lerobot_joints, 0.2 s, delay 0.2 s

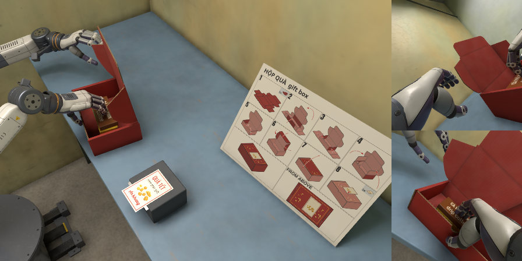R joints 31 8 -47 89 10 -58 24, 593 49 862, 19 10 -98, 87 45 22, 61, tips 15 9 124, 21 84 125, 4 85 125, -12 84 122, -28 87 109. L joints 10 13 14 84 100 -43 -85, 637 269 932, 74 -41 -53, -46 26 -85, 60, tips 15 -9 125, 21 -84 125, 4 -84 125, -12 -85 122, -27 -87 109. Torso joints 748. Camera 781 -718 1604, 14 64 -76, 98 -22 -1
{"right_j1.pos": 31.2, "right_j2.pos": 7.9, "right_j3.pos": -47.0, "right_j4.pos": 88.8, "right_j5.pos": 9.7, "right_j6.pos": -58.4, "right_j7.pos": 23.9, "right_grip.pos": 63, "right_thumb_x.pos": 14.9, "right_thumb_y.pos": 8.7, "right_thumb_z.pos": 124.4, "right_index_x.pos": 21.5, "right_index_y.pos": 84.0, "right_index_z.pos": 125.2, "right_middle_x.pos": 3.8, "right_middle_y.pos": 85.3, "right_middle_z.pos": 124.7, "right_ring_x.pos": -12.2, "right_ring_y.pos": 84.4, "right_ring_z.pos": 122.0, "right_little_x.pos": -27.7, "right_little_y.pos": 87.0, "right_little_z.pos": 109.0, "left_j1.pos": 9.7, "left_j2.pos": 12.9, "left_j3.pos": 13.6, "left_j4.pos": 84.4, "left_j5.pos": 100.0, "left_j6.pos": -43.4, "left_j7.pos": -85.3, "left_grip.pos": 63, "left_thumb_x.pos": 14.9, "left_thumb_y.pos": -9.0, "left_thumb_z.pos": 124.5, "left_index_x.pos": 20.9, "left_index_y.pos": -84.1, "left_index_z.pos": 125.1, "left_middle_x.pos": 3.8, "left_middle_y.pos": -84.4, "left_middle_z.pos": 125.5, "left_ring_x.pos": -12.5, "left_ring_y.pos": -85.1, "left_ring_z.pos": 121.8, "left_little_x.pos": -27.4, "left_little_y.pos": -86.8, "left_little_z.pos": 109.1, "t1.pos": 748.1}

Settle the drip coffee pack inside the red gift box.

{"right_j1.pos": 31.5, "right_j2.pos": 7.5, "right_j3.pos": -47.2, "right_j4.pos": 86.9, "right_j5.pos": 10.7, "right_j6.pos": -58.5, "right_j7.pos": 23.5, "right_grip.pos": 47, "right_thumb_x.pos": 15.8, "right_thumb_y.pos": 13.7, "right_thumb_z.pos": 123.8, "right_index_x.pos": 21.4, "right_index_y.pos": 83.0, "right_index_z.pos": 126.1, "right_middle_x.pos": 3.8, "right_middle_y.pos": 82.3, "right_middle_z.pos": 127.7, "right_ring_x.pos": -12.2, "right_ring_y.pos": 84.6, "right_ring_z.pos": 122.1, "right_little_x.pos": -27.7, "right_little_y.pos": 86.9, "right_little_z.pos": 108.7, "left_j1.pos": 6.4, "left_j2.pos": 12.2, "left_j3.pos": 8.9, "left_j4.pos": 89.5, "left_j5.pos": 99.0, "left_j6.pos": -37.8, "left_j7.pos": -83.7, "left_grip.pos": 63, "left_thumb_x.pos": 14.9, "left_thumb_y.pos": -8.9, "left_thumb_z.pos": 124.5, "left_index_x.pos": 21.0, "left_index_y.pos": -84.3, "left_index_z.pos": 125.1, "left_middle_x.pos": 3.8, "left_middle_y.pos": -85.2, "left_middle_z.pos": 125.0, "left_ring_x.pos": -12.5, "left_ring_y.pos": -85.2, "left_ring_z.pos": 121.8, "left_little_x.pos": -27.3, "left_little_y.pos": -86.4, "left_little_z.pos": 109.1, "t1.pos": 747.4}
